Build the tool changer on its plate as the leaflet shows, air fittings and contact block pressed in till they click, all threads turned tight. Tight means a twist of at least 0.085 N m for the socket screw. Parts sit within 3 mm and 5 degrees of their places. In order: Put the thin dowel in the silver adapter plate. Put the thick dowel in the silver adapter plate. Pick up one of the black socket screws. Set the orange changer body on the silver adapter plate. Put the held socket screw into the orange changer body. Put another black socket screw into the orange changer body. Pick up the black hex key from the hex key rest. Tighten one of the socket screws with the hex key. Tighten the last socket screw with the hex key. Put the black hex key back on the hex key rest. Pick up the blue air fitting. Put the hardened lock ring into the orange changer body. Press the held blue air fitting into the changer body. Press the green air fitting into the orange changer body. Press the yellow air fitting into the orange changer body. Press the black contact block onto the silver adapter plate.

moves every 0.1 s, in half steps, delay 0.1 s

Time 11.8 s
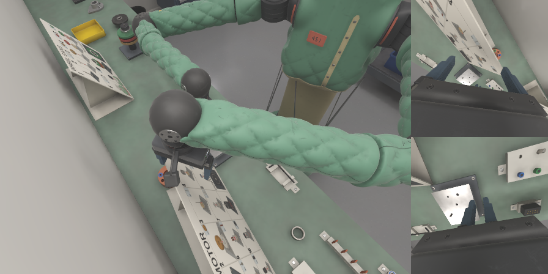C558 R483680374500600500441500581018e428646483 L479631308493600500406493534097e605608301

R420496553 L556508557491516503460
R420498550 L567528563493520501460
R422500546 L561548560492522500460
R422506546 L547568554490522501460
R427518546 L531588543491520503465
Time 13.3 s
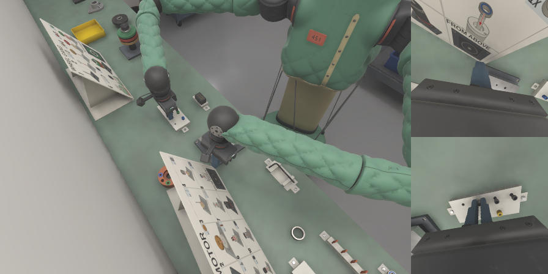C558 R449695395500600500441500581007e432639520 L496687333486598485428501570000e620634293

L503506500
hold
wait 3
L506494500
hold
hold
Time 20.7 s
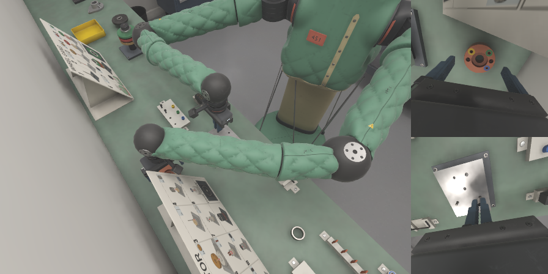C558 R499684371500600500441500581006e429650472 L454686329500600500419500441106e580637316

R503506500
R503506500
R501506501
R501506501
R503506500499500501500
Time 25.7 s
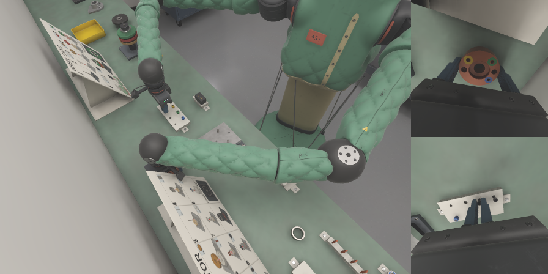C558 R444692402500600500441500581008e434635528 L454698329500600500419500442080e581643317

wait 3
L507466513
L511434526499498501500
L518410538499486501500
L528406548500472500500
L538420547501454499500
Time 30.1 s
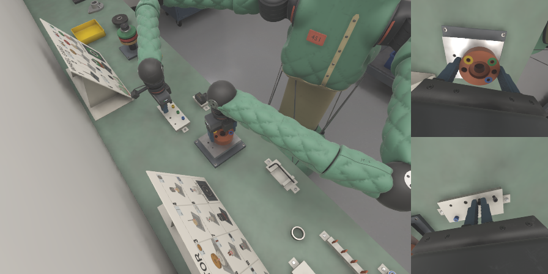C558 R444692402500600500441500581008e434634528 L503686365500600500589500546080e610642298

L503502500
hold
hold
hold
R503474500 L503496500500500500525
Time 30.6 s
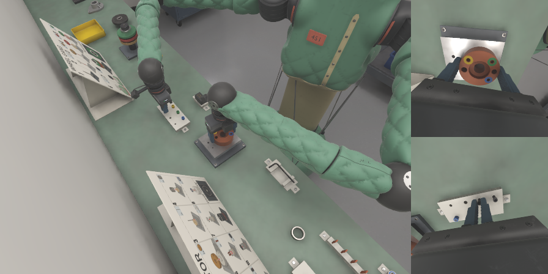C558 R444692402500600500441500581008e434634528 L503687365500600500589500546080e610643298

R506450500 L503494500
R513426496 L504478501
R526416489500498500500 L506460500
R550420477500494500500 L519454490
R573438466500492500500 L538460476500498500500
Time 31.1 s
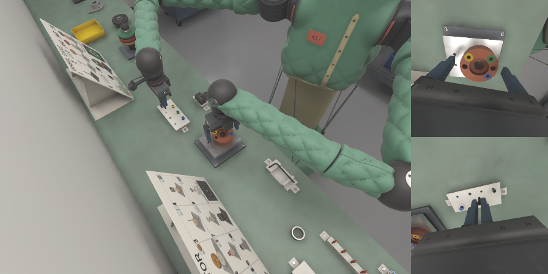C558 R446679401500600500441500581008e434633526 L503683365500600500589500546105e610640298

R587462457500492500500 L566472458
R594482453500492500500e481520415 L586482445500496500460
R597492453500490500500e483520413 L593492440500496500460
R598496455500490500500e486524408 L596496440500496500460
R598498455500490500500e489528399 L596498440500496500460
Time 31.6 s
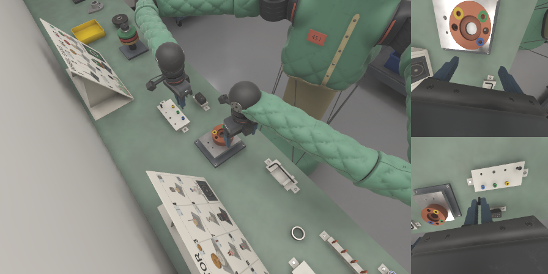C558 R468670390500600500435500576008e429637507 L521677353500600500588500548080e629638291

R597496453500490500500 L593496440500496500464
R595498455500490500500 L591500442501496499500
R594498456501490499500 L588504442501496499500
R591502456500490500500 L584516446500496500500
R587506457500492500500 L574530453499496499500
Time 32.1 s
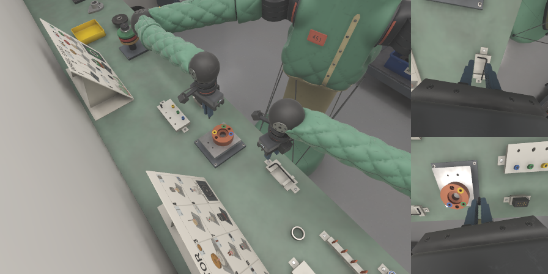C558 R494670377500600500428500569008e427643479 L545678337500600500586500551025e659639286

R570514468499494499500e512518421 L553544468
R547520479499494499500 L530550482
R524514490 L514536495
hold
hold
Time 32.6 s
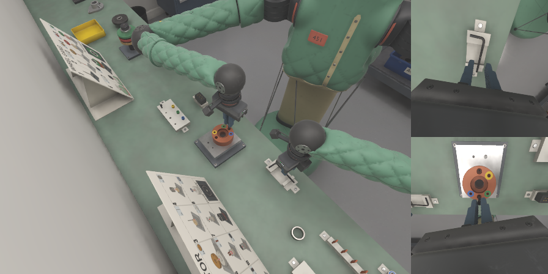C558 R509674369500600500424500565008e429648462 L557689329500600500585500553025e675644287

hold
L503498500
hold
hold
hold
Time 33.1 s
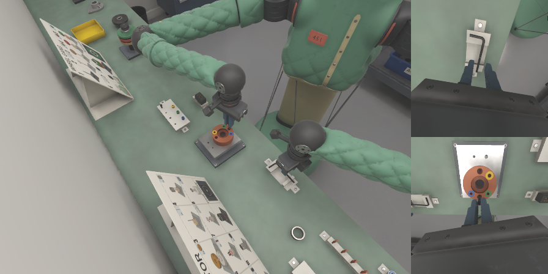C558 R509674369500600500424500565008e429648462 L557689329500600500585500553025e675644287

hold
L500498503
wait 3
R504498501
R504500501
R504504501
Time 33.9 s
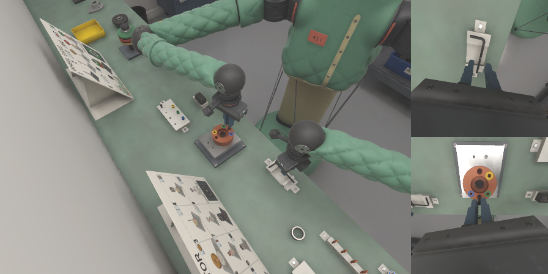C558 R509674369500600500424500565008e429648462 L557689329500600500585500553025e675644287

R503506503
R501506501
R503506500
R503506500
R504508501
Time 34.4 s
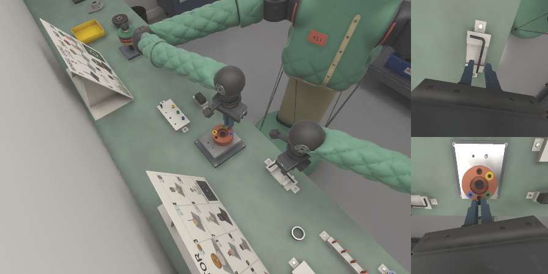C558 R509677369500600500424500565008e430649462 L557689329500600500585500553025e675644287

R504508501
R503506500
R503506500
R501506501
R501506501
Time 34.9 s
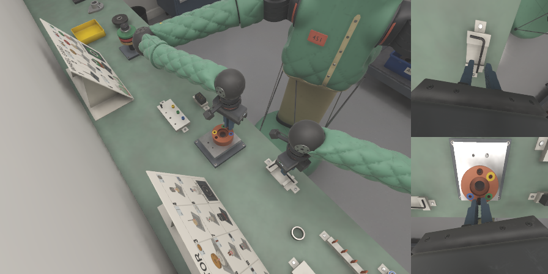C558 R509679369500600500424500565008e430650463 L557689329500600500585500553025e675644287

R503506500
R503506500
R503506500
R503504500
hold
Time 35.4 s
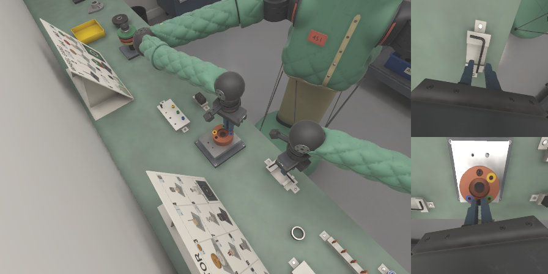C558 R509682369500600500424500565008e430651463 L557689329500600500585500553025e675644287

hold
R504500501500500500514
hold
hold
R501500501
R496490504500502500500
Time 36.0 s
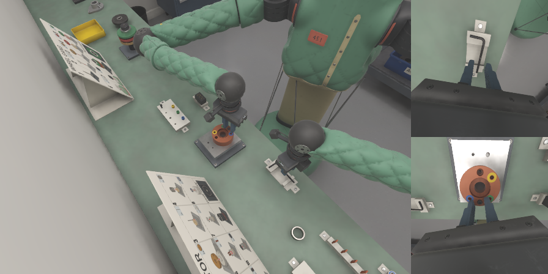C558 R510682369500600500424500565022e430651463 L557689329500600500585500553025e675644287

R487474510
R466464522500504500500
R439470537500506500500
R420482550500508500500
R415492553500508500500
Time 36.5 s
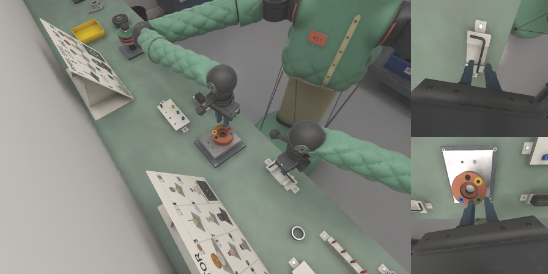C558 R499677375500600500426500568022e428646478 L557689329500600500585500553025e675644287

R412496553500508500500
R416498548500508500500
R413496548501510501500e506472592 L504498499
R410496551500510503500
R413496551499508501500
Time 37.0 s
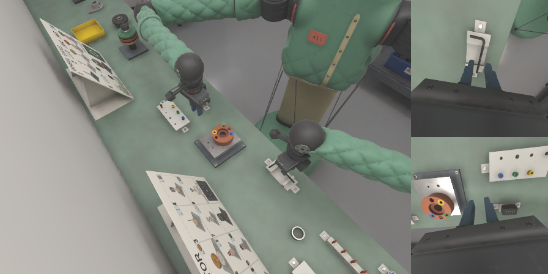C558 R475676388500600500432500574022e429639507 L557689329500600500585500553025e675644287

R414498553500508500500
R413498551501508501500
R416498548501508501500
R419506548500508500500
R424518546500508500500
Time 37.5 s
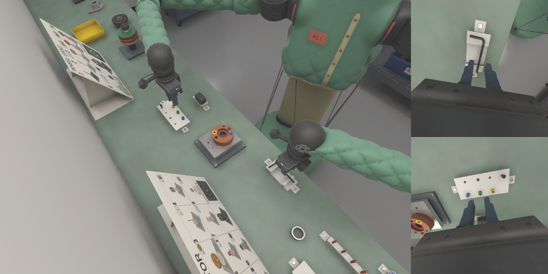C558 R451677402500600500438500578022e435632529 L557689329500600500585500553025e675644287

R440532536499506501500
R460548525500506503500
R481552512
R494548503
R501534501500500500500
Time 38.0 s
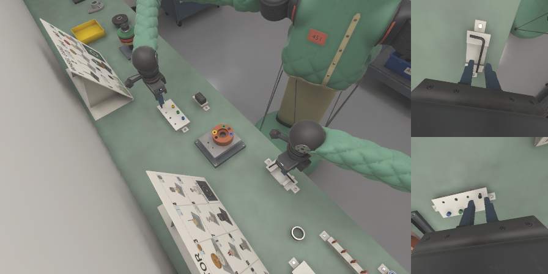C558 R439687409500600500442500581022e437630536 L557689329500600500585500553025e675644287

R504514501
hold
R503496500
R503496500500500500478
hold
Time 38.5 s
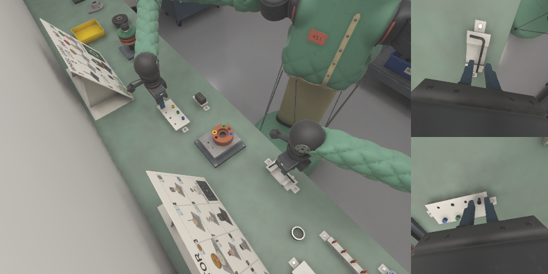C558 R439692409500600500442500581022e437631536 L557689329500600500585500553025e675644287

hold
hold
hold
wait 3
R503474500 L503516500501498501500
R504448499 L504534501501496501500
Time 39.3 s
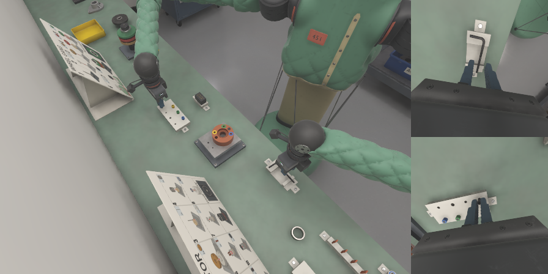C558 R439692409500600500442500581008e437630536 L557689329500600500585500553025e676645287

R513424493 L506538500
R526412483500498500500 L504532501
R544418465500496500500 L503520500
R563436450500494500500e473520420 L501510501500500500475
R577464439500492500500e472526405
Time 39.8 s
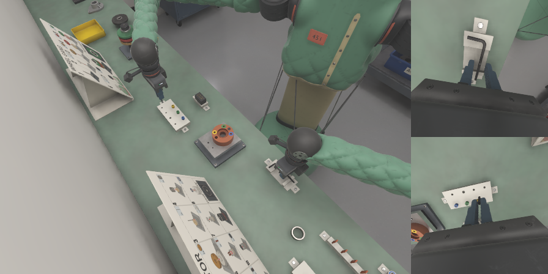C558 R446673404500600500440500580008e434632527 L558697329500600500584500554025e677649288

R584482432500492500500e472528396
R589494430500494500500e475534391
R587494432500494500500e479530389
R586496433500492500500
R587496432500492500500
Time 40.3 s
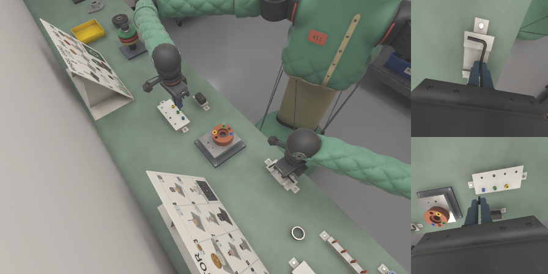C558 R465669387500600500435500576008e429637505 L557698329500600501584500554004e676649288

R587498432500492500500
R586498433500492500500
R581502435499494499500
R579508437499494499500
R561516454499494501500
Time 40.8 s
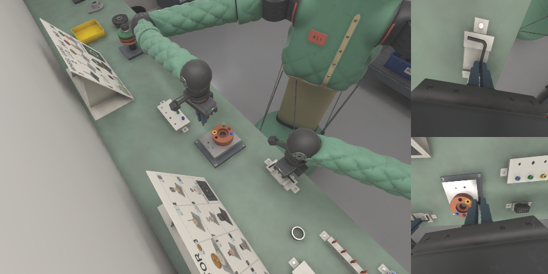C558 R488670368500600500430500572008e428644474 L557698329500600500584500554004e676649288

R544524468499496501500
R524516485
R510504496
hold
hold
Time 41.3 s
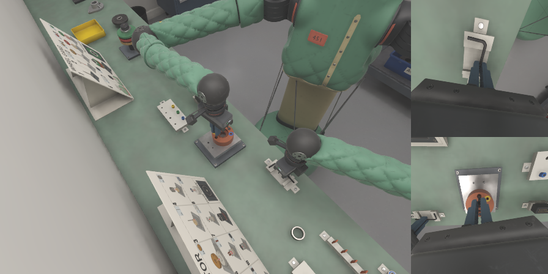C558 R497674361500600500428500570008e430648462 L557698329500600500584500554004e676649288

R501498501
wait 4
R503498500
R503502500
R503504500e500500497
R503506500
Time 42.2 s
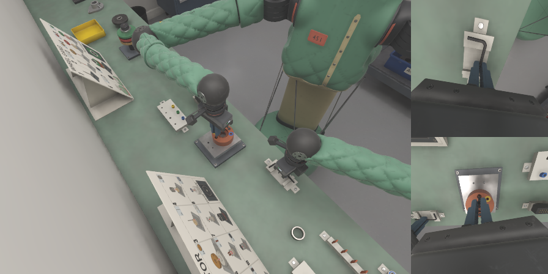C558 R497675361500600500428500570008e430649462 L557698329500600500584500554004e676649288

R503506500
R503506500
R503506500
R503506500
R504508501
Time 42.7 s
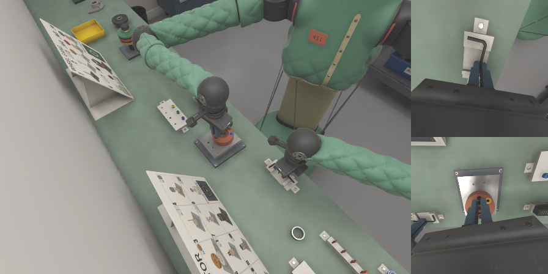C558 R497677360500600500428500570008e430649463 L557698329500600500584500554004e676649288

R504506501
R501506501
R501506501
R503506500
R503506500
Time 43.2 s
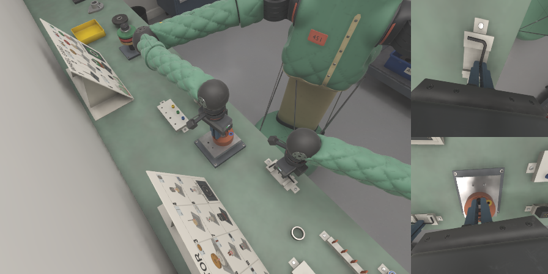C558 R497680361500600500428500570008e430650464 L557698329500600500584500554004e676649288

R503506500
R503504500
hold
R503498503
hold
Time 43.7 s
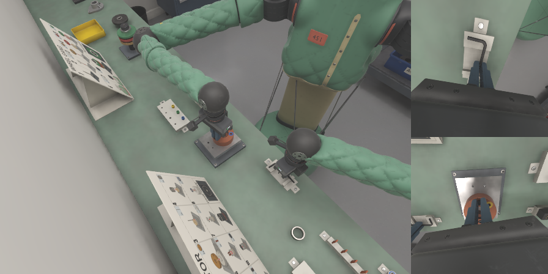C558 R497682360500600500428500570008e430651464 L557698329500600500584500554004e676649288

hold
R503496500500500500514
hold
hold
hold
